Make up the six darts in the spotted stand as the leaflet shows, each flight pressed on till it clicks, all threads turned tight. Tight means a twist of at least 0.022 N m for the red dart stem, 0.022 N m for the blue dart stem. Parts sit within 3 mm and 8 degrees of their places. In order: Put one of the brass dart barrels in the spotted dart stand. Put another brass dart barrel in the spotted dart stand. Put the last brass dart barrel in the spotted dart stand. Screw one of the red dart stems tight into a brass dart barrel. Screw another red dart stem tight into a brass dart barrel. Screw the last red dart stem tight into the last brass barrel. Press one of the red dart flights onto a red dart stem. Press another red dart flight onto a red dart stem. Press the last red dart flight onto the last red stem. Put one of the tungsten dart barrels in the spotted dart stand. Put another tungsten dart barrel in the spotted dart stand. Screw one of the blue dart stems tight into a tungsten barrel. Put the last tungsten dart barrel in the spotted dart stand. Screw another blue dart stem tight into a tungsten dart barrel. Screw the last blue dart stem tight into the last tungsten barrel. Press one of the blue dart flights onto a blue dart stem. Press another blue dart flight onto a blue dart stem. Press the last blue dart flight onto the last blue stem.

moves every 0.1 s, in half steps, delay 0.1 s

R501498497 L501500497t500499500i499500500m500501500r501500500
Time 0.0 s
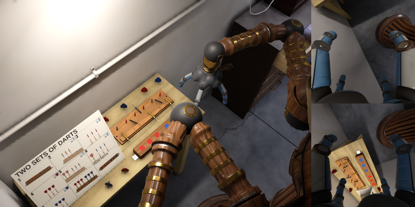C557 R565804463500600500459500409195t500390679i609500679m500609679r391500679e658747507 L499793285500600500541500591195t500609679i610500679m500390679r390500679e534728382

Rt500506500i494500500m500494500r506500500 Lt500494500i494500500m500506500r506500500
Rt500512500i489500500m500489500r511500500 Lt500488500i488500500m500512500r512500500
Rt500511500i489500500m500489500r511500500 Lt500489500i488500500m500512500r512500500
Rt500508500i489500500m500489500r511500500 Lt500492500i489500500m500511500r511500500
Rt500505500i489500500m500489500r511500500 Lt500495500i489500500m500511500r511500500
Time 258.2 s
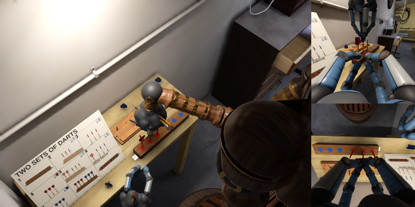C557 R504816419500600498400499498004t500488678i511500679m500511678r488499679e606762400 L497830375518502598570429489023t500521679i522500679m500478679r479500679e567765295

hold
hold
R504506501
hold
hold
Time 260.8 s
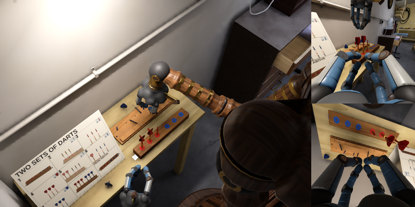C557 R503807456485598513407490464019t500480678i519500678m500518678r481500678e607762406 L497830375518502598570429489023t500521679i522500679m500478679r479500679e567765295

R499508614522470510500
R498524608525468510500
R499554592526468508500
R502578574526470508500
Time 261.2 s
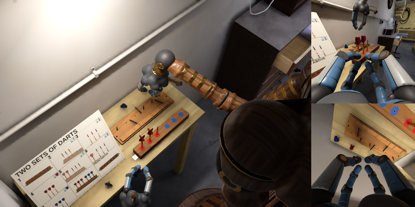C557 R502811477476594523417493444022t500479679i520500679m500521679r479500679e609762410 L497830375518502598570429489023t500521679i522500679m500478679r479500679e567765295

R502590560526472508500
R503588548524474507500
R500576534520480506500
R499562526514486505500
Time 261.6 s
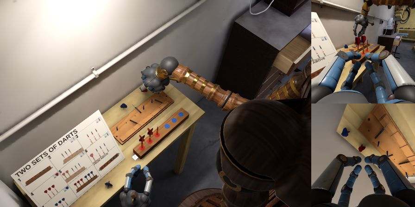C557 R501832491466588533432502427022t500479679i520500679m500521679r479500679e613764411 L497830375518502598570429489023t500521679i522500679m500478679r479500679e567765295

R496540517
R496524509
R497510501502500501500
hold
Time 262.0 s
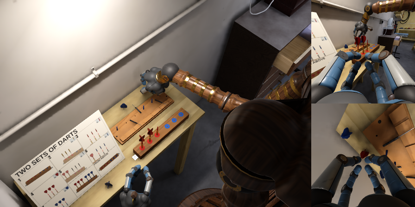C557 R500838494465587535434503425022t500479679i520500679m500521679r479500679e612763412 L497830375518502598570429489023t500521679i522500679m500478679r479500679e567765295

R502498497
hold
hold
R497510508500502500500
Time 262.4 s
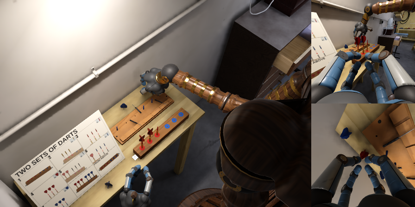C557 R500838494464587535434504425022t500479679i520500679m500521679r479500679e612763412 L497830375518502598570429489023t500521679i522500679m500478679r479500679e567765295

R494522515
R491532516499502502500e471490507
R491536513
R494532508
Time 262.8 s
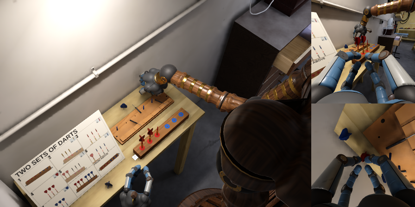C557 R498844497465587535433503426022t500479679i520500679m500521679r479500679e607761414 L497830375518502598570429489023t500521679i522500679m500478679r479500679e567765295

R498522506
hold
R503500499
R503498499
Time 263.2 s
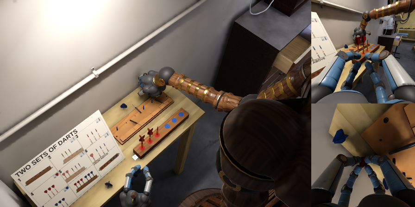C557 R497848498465587535433503426022t500479679i520500679m500521679r479500679e605761415 L497830375518502598570429489023t500521679i522500679m500478679r479500679e567765295

hold
Rt500503500i497500500m500497500r502500500
Rt500505500i495500500m500495500r505500500
Rt500505500i494500500m500495500
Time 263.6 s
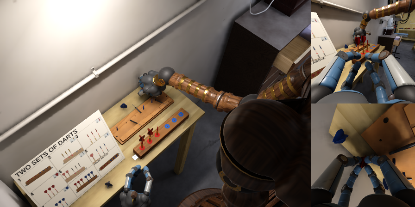C557 R497848498465587535433503426017t500482679i518500679m500519679r481500679e605761415 L497830375518502598570429489023t500521679i522500679m500478679r479500679e567765295

Rt500505500i494500500m500494500r505500500
Rt500505500i494500500m500494500r505500500
Rt500506500i499500500m500494500r501500500
Rt500502499i496500498m500497499r503500499
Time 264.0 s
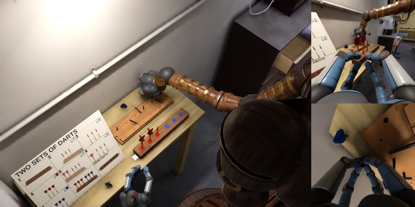C557 R497848498465587535433503426007t500487680i514500680m500513681r484500680e605761415 L497830375518502598570429489023t500521679i522500679m500478679r479500679e567765295

Rt500504497i492500496m500493496r508500496
Rt500505496i489500494m500491494r510500495
hold
Rr508500496
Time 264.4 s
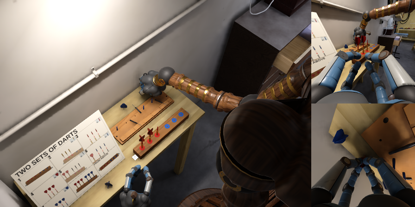C557 R497848498465587535433503426005t500487679i513500680m500512679r486500679e605761415 L497830375518502598570429489023t500521679i522500679m500478679r479500679e567765295

Ri491500495m501493496
hold
R503496499 L506498499501500503500t500499500i499500500m500501500
R504486498 L516492499502504511500
R510474492499502502500 L532482500504508522500
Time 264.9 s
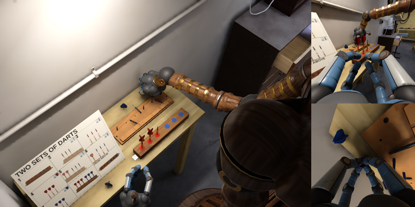C557 R497848498465587535433503426005t500487679i513500679m500512679r486500679e606761414 L498830375518502598571430488023t500521679i522500679m500479679r479500679e568765295

R519458479492504512500 L557466503509514543500
R527444465480506522500 L575450511517522563500
R536434447463508535500 L567436544524528575500
R543428435451512546500 L546428581527530580500
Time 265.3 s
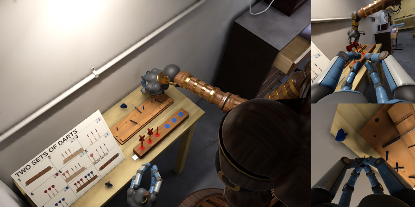C557 R502835489452585525431481430005t500487679i513500679m500512679r486500679e619765410 L512819379533502595590470469022t500520679i521500679m500479679r479500679e574763289

R545426431441512549500 L530426601533528579500
R542426432436508546500 L519426606536528574500
R542426429432506543500 L510430609540528572500
R541426426429504539500 L500434609543528571500
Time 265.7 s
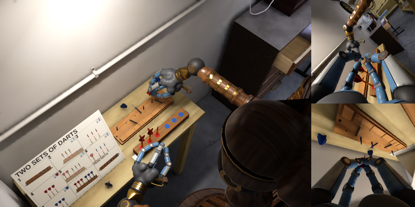C557 R509821475430571499438438452005t500487679i513500679m500512679r486500679e637767404 L517805399549501587584526452022t500520679i521500679m500479679r479500679e567765296

R541424426427498535500 L485444606545528568500
R543424428427496532500 L471454602546526564500
R539428430429492526500 L466466588542520551500
R536436435431488523500 L471474570534516538500
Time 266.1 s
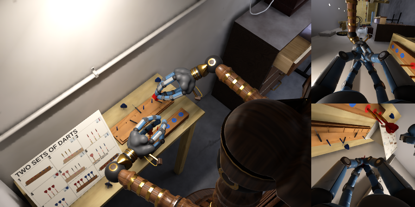C557 R517804458415543469456410494005t500487679i513500679m500512679r486500679e646767401 L514794422565500576549577458022t500520679i521500679m500479679r479500679e550767315

R532446444441488518500 L480482547523510526500
R526458455455488512500 L489488526513506516500
R517468468469490510500 L496494509
R511480481481494506500 L500498500501500503500
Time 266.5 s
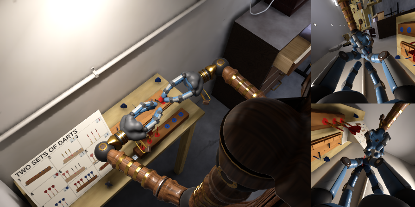C557 R523792446415518451466410526005t500487679i513500679m500512679r486500679e648767400 L510791431571500570532589468021t500520679i521500679m500479679r479500679e543766324

R504492491491496503500
L501498498
hold
hold
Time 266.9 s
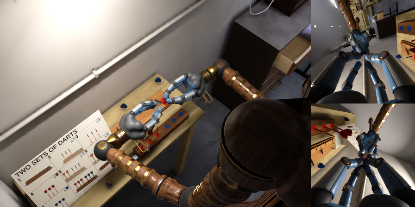C557 R524790444416513448467411531005t500487679i513500679m500512679r486500679e647767400 L510791431571500570531590468021t500520679i521500679m500479679r479500679e543767324

hold
hold
hold
R502498497i491499495m502493495r507501496
hold
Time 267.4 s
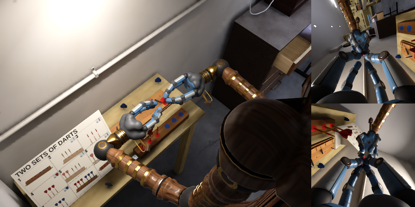C557 R524790444416513448467411531005t500487679i513500679m500512679r486500679e647767400 L510791431571500570531590468021t500520679i521500679m500479679r479500679e543767324

hold
hold
L512498501499492502500
R502500497 L521496505497484505500
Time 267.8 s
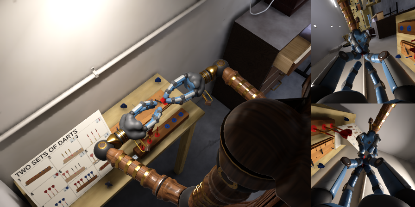C557 R523790444416513448467411531006t500487679i513500679m500513678r487500678e648767400 L510791431570500571531590469021t500520679i521500679m500479679r479500679e545767322

L530496513498486506500
R502498497 L532496520501490503500
L524498522500494500500
L516500519
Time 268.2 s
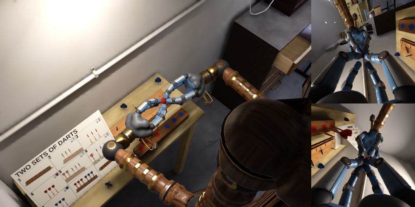C557 R524790444416513448467411531006t500487679i513500679m500513678r487500678e648767400 L516791435564504577531590470021t500520679i521500679m500479679r479500679e550767316

L509500511
hold
hold
Ri490499495m501493497r506500497
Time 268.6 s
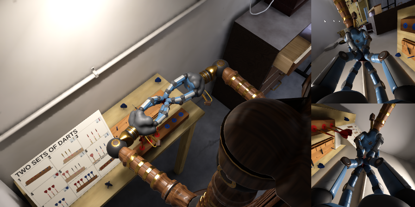C557 R523791444416513448467411531006t500487679i513500679m500513678r487500678e648767400 L517791437563503577532590470021t500520679i521500679m500479679r479500679e550767316

Lt500497500i497500500m500503500r502500500
Lt500495500i495500500m500505500r505500500
Lt500495500i494500500m500506500
Lt500495500i494500500m500506500r505500500
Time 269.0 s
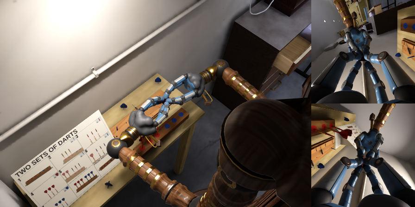C557 R524791444416513448467411531005t500487679i513499680m500512679r487500679e648767400 L517791437563503577532590470015t500517679i518500679m500482679r481500679e550767316

Lt500495500i494500500m500506500r505500500
Lt500495500i494500499m500506499r505500500
Lt500500499i493500499m500502499r505500500
Lt500497498i496500498m500505497r503500498
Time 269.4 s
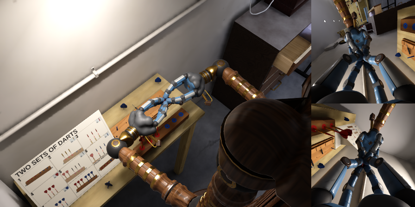C557 R524791444416513448467411531005t500487679i513500679m500512679r486500679e648767400 L517791437563503577532590470007t500513680i513500680m500486680r486500680e550767316

Lt500493496i491500494m500511494r508500495
Lt500489494i486500490m500516491r513500491
Lt500488494i484500490m500517490r515500491
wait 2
R503498499t500502499i495500497m500496498r503500499
R504498501t500499500i499500500m500499500r501500500
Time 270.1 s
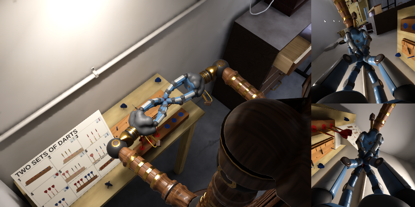C557 R523791444416513448467411531006t500487679i513500680m500513679r486500679e648767400 L517791437563503577532590470004t500511679i512500679m500488679r488500678e550767316

Ri501500500m500501500r499500500
R504500501t500499500i502500500m500502500r498500500
Rt500498499i502500499m500502499r498500499
Rt500497499i503500499m500503499r497500499
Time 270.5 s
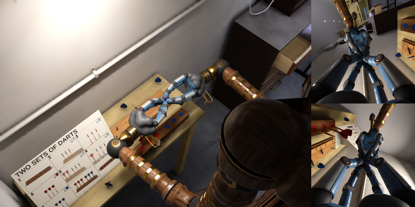C557 R524791444416513448467411531009t500485679i515500680m500515679r484500679e648767400 L517791437563503577532590470004t500511679i512500679m500488679r488500678e550767316

R501498498t500493500i508500500m500507500r493500500
Ri507500500
Rr497500501
Ri501500500r499500500
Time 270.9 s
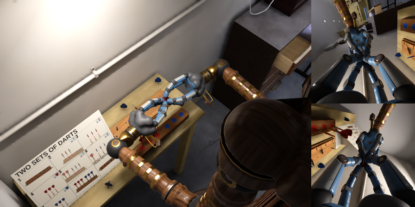C557 R524791444416513448467411531023t500478679i522500679m500521679r478500679e647767400 L517791437563503577532590470004t500511679i512500679m500488679r488500678e550767316

R503498499 L501498498499500502500
R510498507 L501502496492500504500
R517500517503500499500 L502506494483500510500
R517512531509498494500 L503510492467500519500
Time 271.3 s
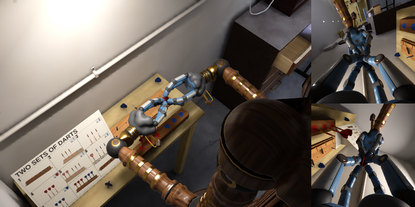C557 R525791446416514448467411530024t500478679i522500679m500522679r478500679e647767400 L517791437563508577529589466004t500511679i512500679m500488679r488500678e551767315

R511526544519492484500 L501514491455498527500
R491548552535486471500 L498518489446496533500
R470568557549480461500 L498522489441496537500
R459578559554474454500 L498522489438494537500
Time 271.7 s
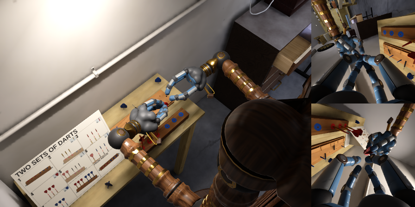C557 R526800456423536447452413511024t500478679i522500679m500522679r478500679e634767408 L517797434556547568512577437004t500511679i512500679m500488679r488500678e552767314

R456578560553470452500 L498522489438492537500
R457576558551470450500 L501522488439492538500
R461572553549470454500 L502524490440492541500m501516491
R469560544540474460500 L504524491440492541500
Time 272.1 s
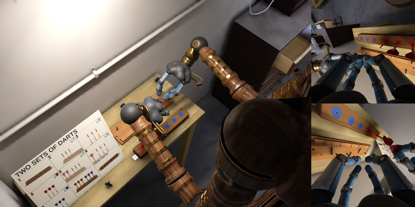C557 R517819470454576453428437469024t500478679i522500679m500522679r478500679e611761421 L515804431533586540499543410004t500511679i512500679m500488679r488500678e550767321

R476546535533478467500 L506524492444492539500
R484530523523484477500 L506520495452492535500
R492518512515490486500 L506516495463494528500
R498508503508496491500 L506518495479498517500
